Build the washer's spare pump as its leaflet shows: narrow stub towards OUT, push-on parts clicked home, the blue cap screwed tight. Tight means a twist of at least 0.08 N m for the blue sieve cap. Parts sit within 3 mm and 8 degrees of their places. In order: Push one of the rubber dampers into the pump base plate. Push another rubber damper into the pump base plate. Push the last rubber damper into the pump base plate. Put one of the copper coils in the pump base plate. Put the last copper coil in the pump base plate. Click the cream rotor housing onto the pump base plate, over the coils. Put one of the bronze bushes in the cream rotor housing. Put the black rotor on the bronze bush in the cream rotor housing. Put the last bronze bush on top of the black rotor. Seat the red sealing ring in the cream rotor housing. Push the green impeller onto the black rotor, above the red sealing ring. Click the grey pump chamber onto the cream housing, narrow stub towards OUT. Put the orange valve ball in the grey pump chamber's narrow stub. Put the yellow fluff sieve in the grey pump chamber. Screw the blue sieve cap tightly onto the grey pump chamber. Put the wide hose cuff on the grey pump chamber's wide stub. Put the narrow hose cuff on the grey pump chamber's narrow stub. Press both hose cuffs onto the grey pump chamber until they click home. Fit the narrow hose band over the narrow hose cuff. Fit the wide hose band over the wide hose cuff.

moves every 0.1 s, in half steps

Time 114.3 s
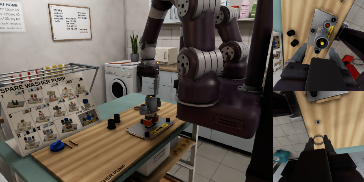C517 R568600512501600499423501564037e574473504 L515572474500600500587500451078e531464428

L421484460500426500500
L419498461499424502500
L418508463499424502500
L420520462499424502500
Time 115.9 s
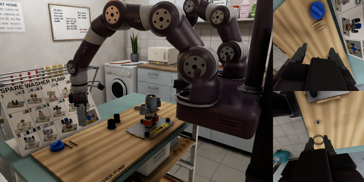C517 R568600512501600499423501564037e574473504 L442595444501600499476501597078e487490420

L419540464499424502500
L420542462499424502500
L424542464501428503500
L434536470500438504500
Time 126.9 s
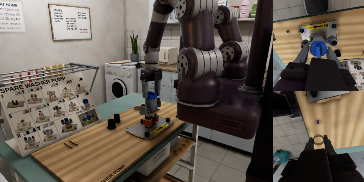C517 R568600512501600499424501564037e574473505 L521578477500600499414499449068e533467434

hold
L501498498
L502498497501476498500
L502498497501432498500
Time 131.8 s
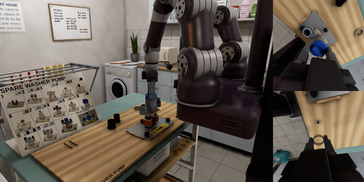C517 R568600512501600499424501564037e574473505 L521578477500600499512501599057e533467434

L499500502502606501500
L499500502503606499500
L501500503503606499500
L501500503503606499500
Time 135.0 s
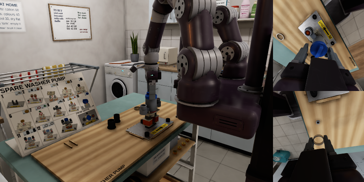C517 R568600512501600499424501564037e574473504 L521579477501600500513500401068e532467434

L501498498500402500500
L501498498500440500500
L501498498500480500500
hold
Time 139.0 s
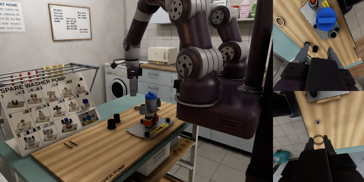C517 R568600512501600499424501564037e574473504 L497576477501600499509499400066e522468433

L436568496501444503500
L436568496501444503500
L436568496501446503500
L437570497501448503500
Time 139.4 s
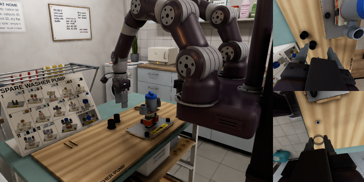C517 R568600512501600499423501564037e574473504 L482591478500600499549499413066e510480439

L439570498502448501500
L444564498502452501500
L454552497501460503500
L470534497501474503500
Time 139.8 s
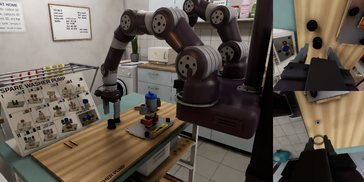C517 R568600512501600499424501564037e574473504 L471604478501600499574499433066e501493442

hold
L499502497
hold
L501500498
hold
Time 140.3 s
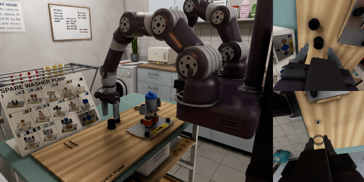C517 R568600512501600499424501564037e574473504 L470605478500600500576500435066e500495442

hold
L500500500
hold
hold
hold
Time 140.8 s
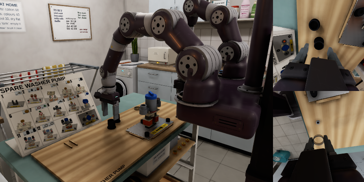C517 R568600512501600499424501564037e574473504 L470605478500600500576500435066e500495442

L504512498500500500496
L505526498
L504536500
L503538499
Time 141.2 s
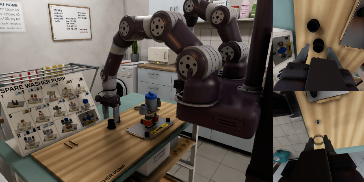C517 R568600512501600499424501564037e574473504 L471610478500600500576500435062e499499443

L501530498
L501518498
hold
hold
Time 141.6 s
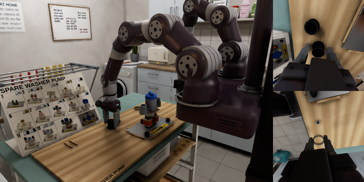C517 R568600512501600499423501564037e574473504 L471615478500600500576500435062e498503444

hold
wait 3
L502498497
hold
L501498498
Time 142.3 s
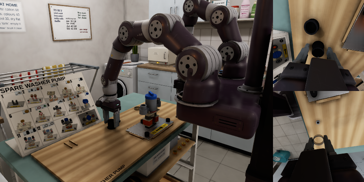C517 R568600512501600499424501564037e574473504 L471615478500600500576500435062e498503444

hold
L501498498500500500460
L501498498500500500460
L501498498500500500472
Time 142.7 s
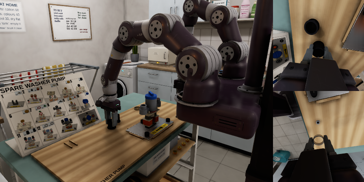C517 R568600512501600499424501564037e574473504 L471615478500600500576500435036e498503444

hold
L501496498
L501484498
L505468498
L526444491
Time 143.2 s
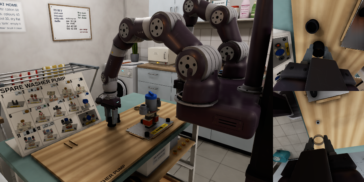C517 R568600512501600499424501564037e574473504 L472610478500600500576500435036e499500444

L546424484
L556416481
L556416481
L556416481
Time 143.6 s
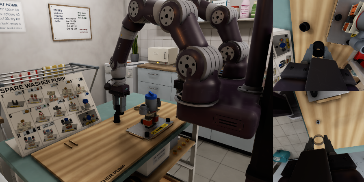C517 R568600512501600499424501564037e574473504 L483592474499600500576501435036e508482439

L556416481
L559418481
L562424480
L572454479
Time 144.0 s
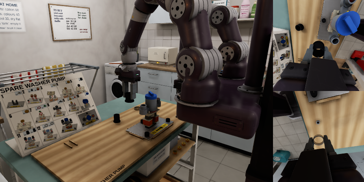C517 R568600512501600499424501564037e574473504 L496575470499600500576501435036e520468430

L578488475
L571508476
L556516481499498497500
L534512489
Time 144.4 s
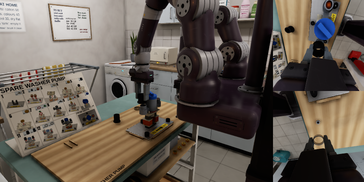C517 R568600512501600499424501564037e574473505 L510577465500600500576500435036e527464427

hold
hold
hold
L502506497
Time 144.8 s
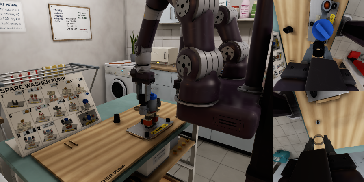C517 R568600512501600499423501564037e574473504 L510578465500600500576500435036e528464427

L501514498
L498514499
L499510497
L502506497
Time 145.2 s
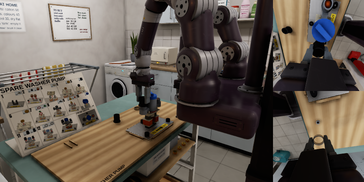C517 R568600512501600499424501564037e574473504 L510581465500600500576499435036e527466429

hold
hold
hold
L501508498
L501518498
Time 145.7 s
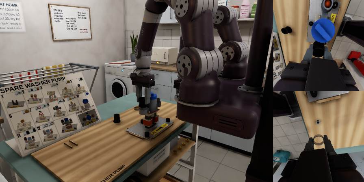C517 R568600512501600499424501564037e574473504 L511582465500600500576499435036e526466430

L501514498
L501506498
L501502498
hold
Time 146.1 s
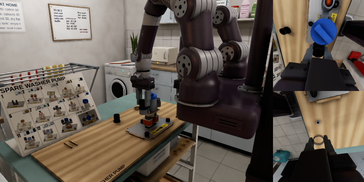C517 R568600512501600499424501564037e574473504 L511584465500600500576499435036e526468431

hold
L499498497500500500520
hold
hold
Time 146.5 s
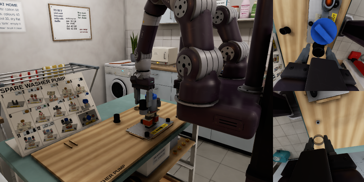C517 R568600512501600499424501564037e574473504 L510584465500600499576499435056e526468431

hold
L500492500
L495460504
L484430512
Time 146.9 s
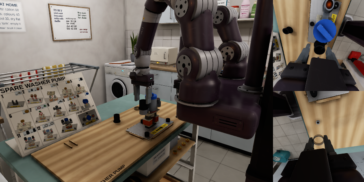C517 R568600512501600499423501564037e574473504 L509579466500600500576500435056e526466429

L463440529
L441466547
L431496553
L434520552
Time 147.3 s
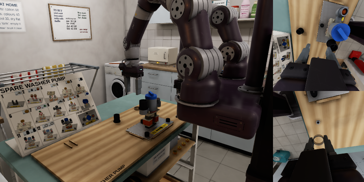C517 R568600512501600499424501564037e574473504 L497573477501600499576499435056e522467432

L442546545
L451564539
L455572534
L455574534
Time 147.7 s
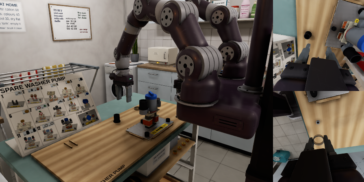C517 R568600512501600499423501564037e574473504 L486588486501600499576498435056e513480442

L453576535
L455574534
L463562529
L473548519
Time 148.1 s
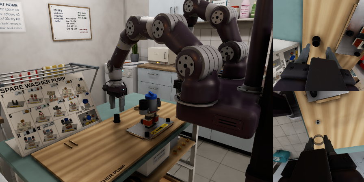C517 R568600512501600499423501564037e574473504 L477602494501600498576498435056e505498450

L485526510
hold
L501500498
hold
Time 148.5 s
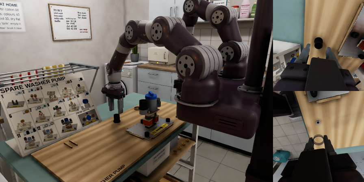C517 R568600512501600499424501564037e574473504 L476605495500600499576499435056e504502451

hold
hold
L501514498
L503530499
L504536500
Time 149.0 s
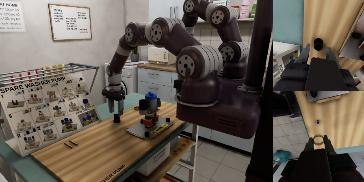C517 R568600512501600499424501564037e574473504 L476608495500600499576499435056e504504451

L502536501
L501526498
L502516497
L501506498
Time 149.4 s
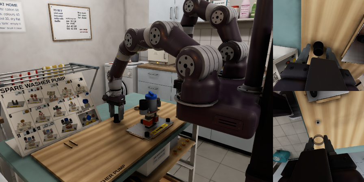C517 R568600512501600499424501564037e574473504 L476615495500600499576499435056e503509452

hold
L501498498
hold
L501498498502502501460
L501498498502502501460
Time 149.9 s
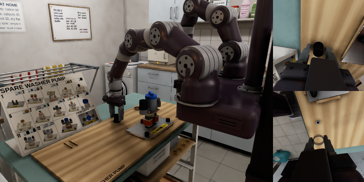C517 R568600512501600499424501564037e574473504 L476615495500600500576500435038e503509452

L501498498500500500477
hold
L501496498
L501484498
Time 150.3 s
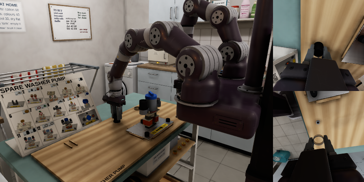C517 R568600512501600499424501564037e574473504 L476615495500600500576500435030e503509452

L504468498
L524446495
L546428492
L555418492
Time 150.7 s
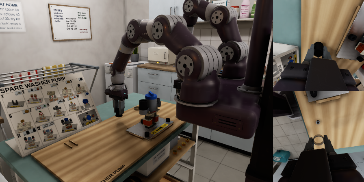C517 R568600512501600499424502564037e574473504 L481604495499600500576501435030e507498451

L558418491498500499500
L558420491
L557420493
L555420492
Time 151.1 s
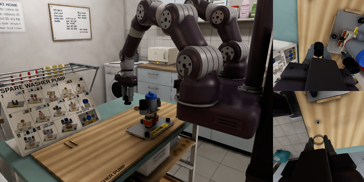C517 R568600512501600499424501564037e574473504 L493586493499600500576501435030e517482446

L558420491
L559420492
L560420491
L561426489
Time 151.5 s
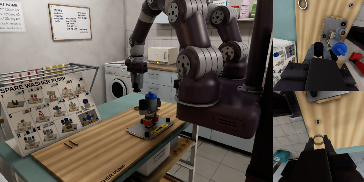C517 R568600512501600499424501564037e574473504 L506569492499600500576501435030e526470439

L566438489
L577474490
L587512489
L574542491
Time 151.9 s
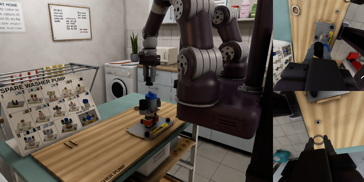C517 R568600512501600499424501564037e574473505 L522563489499600500576501435030e535464435

L555562492
L536564493
L520554493
L509532496
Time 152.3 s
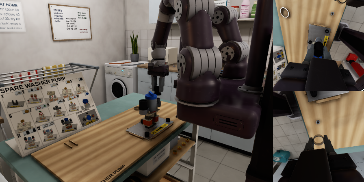C517 R568600512501600499423501564037e574473505 L531576488500600499576500435030e538469440

hold
L502498497
hold
hold
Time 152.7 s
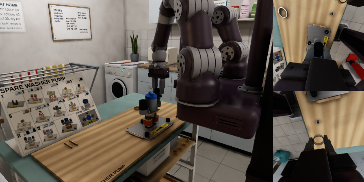C517 R568600512501600499423501564037e574473504 L531578488500600500576500435030e538470440

hold
L498506499
L498514499
L499514497
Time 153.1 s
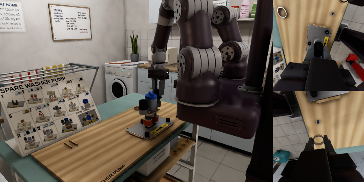C517 R568600512501600499424501564037e574473504 L531580489500600500576500435030e537471441

L501510498
L502506497
hold
hold
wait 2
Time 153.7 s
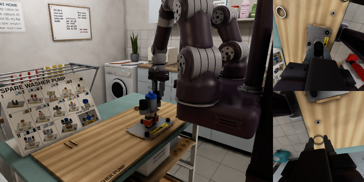C517 R568600512501600499424501564037e574473504 L531581488500600500576500435030e537472442

L501508498
L501516498
L501514498
L501508498
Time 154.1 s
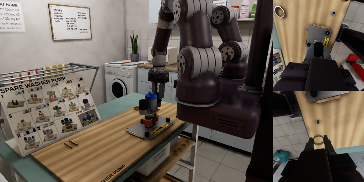C517 R568600512501600499424501564037e574473504 L531584489500600500576500435030e537473444

hold
L502500497
hold
hold
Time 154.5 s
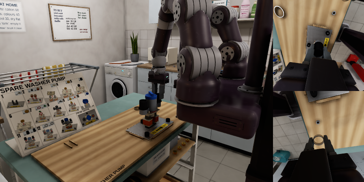C517 R568600512501600499424501564037e574473504 L531584489500600500576500435030e537474444

L501498498500500500540
L501498498500500500540
L501498498500500500540
L499498497500500500534
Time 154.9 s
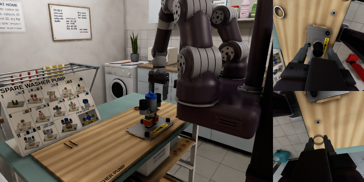C517 R568600512501600499424501564037e574473504 L531584489499600500576500435070e537474444

hold
hold
L500494496500494500500
L495466488500468500500
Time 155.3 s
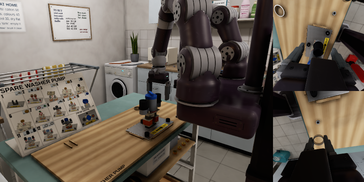C517 R568600512501600499424501564037e574473504 L531583488499600499579500439094e537473444

L488436481500442500500
L483422477500430500500
L484426475500426500500
L485456478500426500500
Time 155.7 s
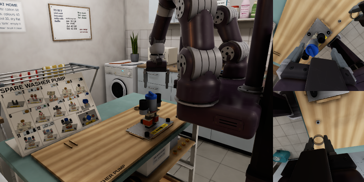C517 R568600512501600499423501564037e574473504 L527568484499600500599501488094e537464434

L484490479498428499500
L485506478498428499500
L485508478500428500500
L485516478500428500500
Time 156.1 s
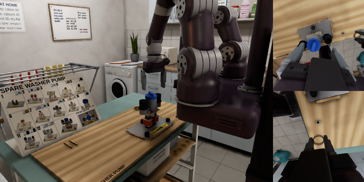C517 R568600512501600499423501564037e574473505 L524569480500600500591500542094e535463431

L486526476500430500500
L488532481499440502500
L490532485499454502500
L493526492500474500500
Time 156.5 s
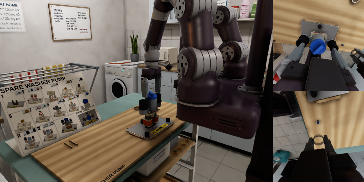C517 R568600512501600499424501564037e574473504 L521576477500600499566501575094e533465433

L498520495
L502514497
L502508497502502501500
hold
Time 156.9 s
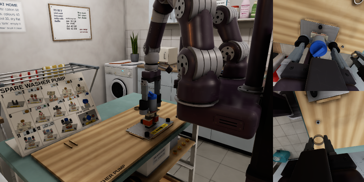C517 R568600512501600499423501564037e574473504 L521579476500600500565500576094e532467434

hold
L501506498
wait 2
L501510498
L501514498
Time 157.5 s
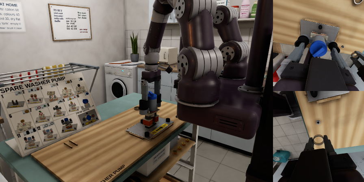C517 R568600512501600499424501564037e574473505 L521579477500600500565500576094e532467435

L502520497499500502500
L502526497496500502500
L499528497
L499526497495500502500
